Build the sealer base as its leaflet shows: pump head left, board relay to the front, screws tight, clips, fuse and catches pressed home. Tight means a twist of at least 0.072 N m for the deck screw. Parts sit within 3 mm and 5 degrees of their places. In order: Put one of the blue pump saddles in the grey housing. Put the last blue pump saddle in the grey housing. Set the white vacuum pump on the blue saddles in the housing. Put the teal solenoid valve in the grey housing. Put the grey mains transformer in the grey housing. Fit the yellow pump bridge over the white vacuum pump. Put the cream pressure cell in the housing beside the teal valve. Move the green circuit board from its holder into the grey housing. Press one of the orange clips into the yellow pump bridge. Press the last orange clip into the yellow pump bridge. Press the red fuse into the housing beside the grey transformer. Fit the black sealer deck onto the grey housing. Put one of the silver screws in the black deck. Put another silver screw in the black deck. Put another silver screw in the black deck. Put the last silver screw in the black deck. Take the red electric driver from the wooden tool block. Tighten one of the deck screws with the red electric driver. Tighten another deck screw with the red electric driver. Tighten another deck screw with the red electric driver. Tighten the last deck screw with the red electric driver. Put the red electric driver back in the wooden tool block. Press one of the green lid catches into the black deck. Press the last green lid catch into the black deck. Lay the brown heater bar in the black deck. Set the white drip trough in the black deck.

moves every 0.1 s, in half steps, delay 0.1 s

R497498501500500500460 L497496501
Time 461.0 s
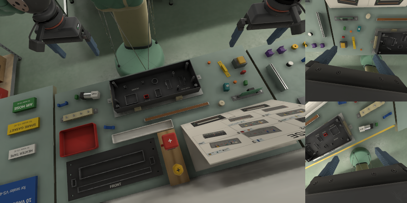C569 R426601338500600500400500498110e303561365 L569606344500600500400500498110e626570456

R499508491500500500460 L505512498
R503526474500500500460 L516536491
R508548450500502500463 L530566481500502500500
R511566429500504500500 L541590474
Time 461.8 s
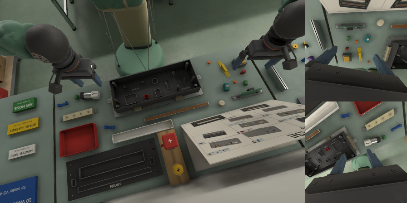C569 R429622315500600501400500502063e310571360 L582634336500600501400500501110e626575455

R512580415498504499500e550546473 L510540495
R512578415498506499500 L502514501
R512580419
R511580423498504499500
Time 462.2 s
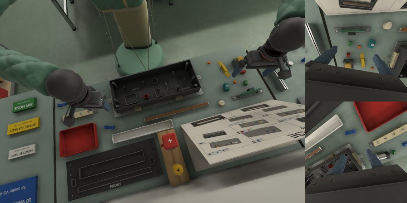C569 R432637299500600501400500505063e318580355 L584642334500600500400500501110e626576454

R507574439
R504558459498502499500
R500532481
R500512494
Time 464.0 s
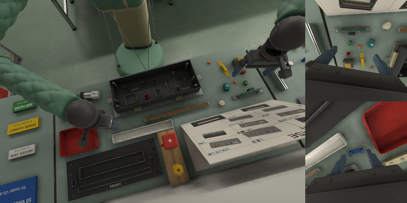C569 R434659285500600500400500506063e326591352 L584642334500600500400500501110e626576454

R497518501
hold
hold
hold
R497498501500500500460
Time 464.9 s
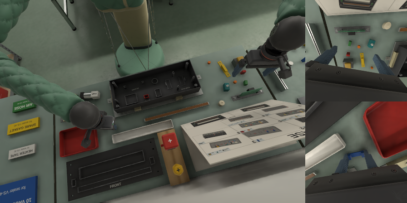C569 R434663285500600500400500506045e327593352 L584642334500600500400500501110e626576454

R497496501500500500490
R499486502500500500490
R499464502500502500500
R508434507500510500500
R523406519500520500500
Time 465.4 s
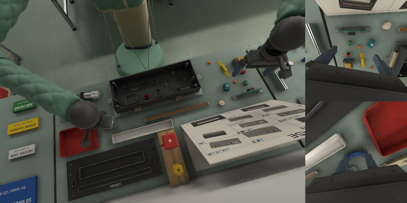C569 R434660285500600500400500506045e327592352 L584642334500600500400500501110e626576454

R550410537500528500500
R581438557500536500500e558474481
R602470571500540500500e574486478
R609488574500544500500
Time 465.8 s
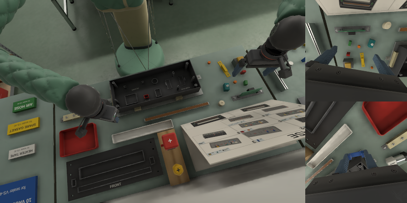C569 R442645290500600500403500522045e332584350 L584641334500600500400500501110e626576454

R609496576501546498500
R609496576501546498500
R611496576500548500500
R611496576500548500500
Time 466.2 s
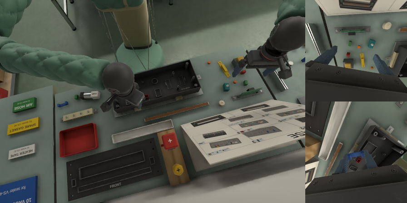C569 R469643308500600500417500556045e347583346 L584642334500600500400500501110e626575454

R612496579501548498500
R610498578499548497500
R609498576498544499500
R609498576500542500500
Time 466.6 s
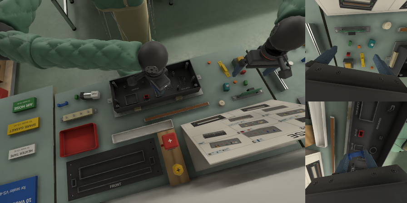C569 R492643324500600500442500582045e367583344 L584642334500600500400500501110e626575454

R604516572501540498500
R585546559501534498500
R557564542501526498500
R528562523498516499500
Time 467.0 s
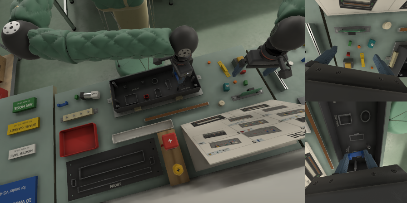C569 R514647338500600500468500595045e388586344 L584642334500600500400500501110e626575454

R504540506498506499500
hold
R497500501
hold
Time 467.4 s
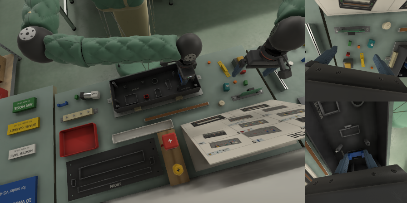C569 R518657340500600500475500597045e392591345 L584641334500600500400500501110e626575454

hold
R500498500500502500500
R501500498
R501502498501502498500
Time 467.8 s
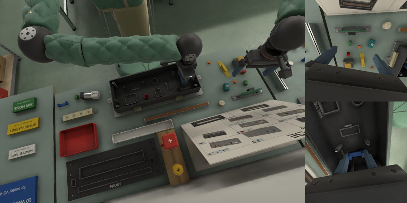C569 R518657340500600500475500597045e392591345 L584642334500600500400500501110e626575454

R500504500
R497508501
R499512504
R499508504
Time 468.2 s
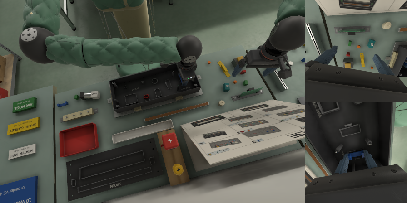C569 R519659340500600500476500597045e392592345 L584642334500600500400500501110e626575454

hold
hold
R499498502500500500517
hold
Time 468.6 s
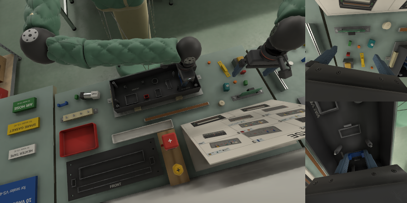C569 R518660340500600500476500597045e392593345 L584642334500600500400500501110e626575454

hold
hold
hold
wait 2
R497474501500502500500
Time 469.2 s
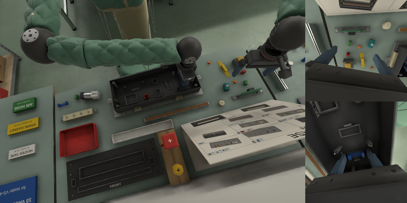C569 R519661340500600500476500597062e392593345 L584641334500600500400500501110e626575454

R496450501500504500500
R479422499500510500500
R455412494500518500500
R416436486501524498500
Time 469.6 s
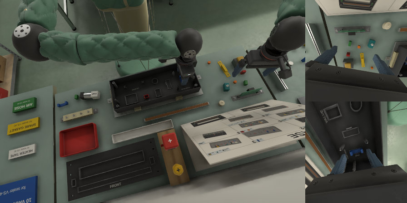C569 R516649340500600500481500598062e390588345 L584642334500600500400500501110e626575454

R382476481500528500500
R363496478500532500500
R361500477500534500500e380502503
R365500479502536501500e384502509
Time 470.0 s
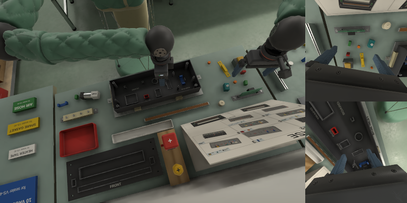C569 R491644335501600500503500600062e368584344 L584641334500600500400500501110e626575454

R365498479502536501500e386504516
R363500478499538502500e384506522
R361500477499540502500e385504529
R365498479502540501500e388502534
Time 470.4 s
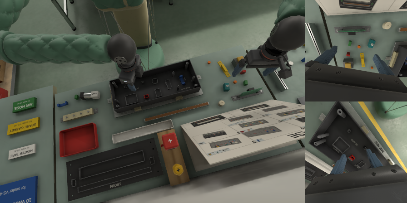C569 R463644330501600499530500595062e340583347 L584641334500600500400500501110e626575454

R361498477502542501500
R367496480500540500500
R365498479500540500500
R365498479502538501500
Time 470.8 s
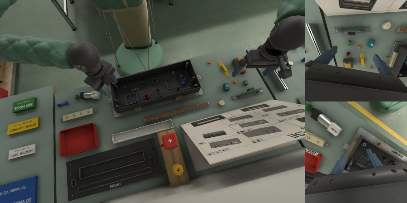C569 R434644325501600500557500582062e314583357 L584641334500600500400500501110e626576454

R368498478501538503500e408504554
R363498478499538502500e408502560
R365498479500536500500e416500561
R363500478500534500500e424504564
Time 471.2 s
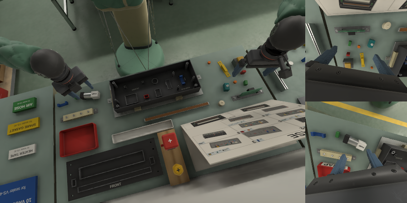C569 R409644321501600500576500566062e292583370 L584641334500600500400500501110e626575454

R368500478500532500500e431504562
R371514479500530500500e438512559
R390528481500526500500e455516548
R429548489499520502500e478522524
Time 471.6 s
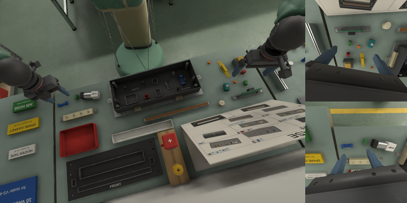C569 R378646315501600500590499543062e275584385 L584641334500600500400500501110e626576454

R469554497499512502500
R494536500500506500500
R500510500500502500500
hold
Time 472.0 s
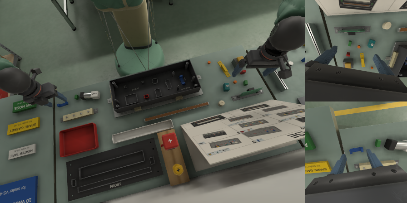C569 R372655314501600500594499535062e270588390 L584642334500600500400500501110e626575454

R499496504
R497498503
hold
R499506502500502500500
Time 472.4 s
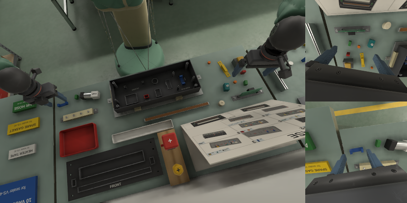C569 R372655314500600500593500536062e270588390 L584641334500600500400500501110e626575454

R501522503500508500500
R499532502500508500500
R499534502500506500500
R499524502
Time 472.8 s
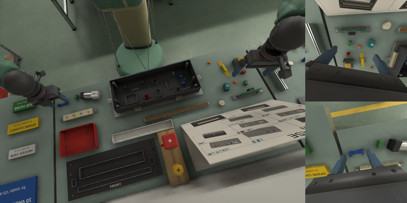C569 R372660314500600500595500531062e271590389 L584642334500600500400500501110e626575454

hold
hold
hold
hold
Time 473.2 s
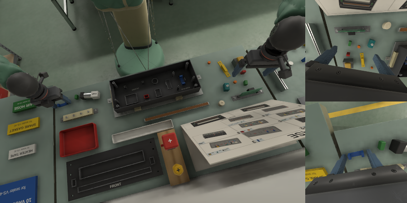C569 R372663314500600500595500531062e271591389 L584641334500600500400500501110e626575454

R497498501500500500460
R497498501500500500460
R497498501500500500460
R499498504500500500460
R499498504500500500490
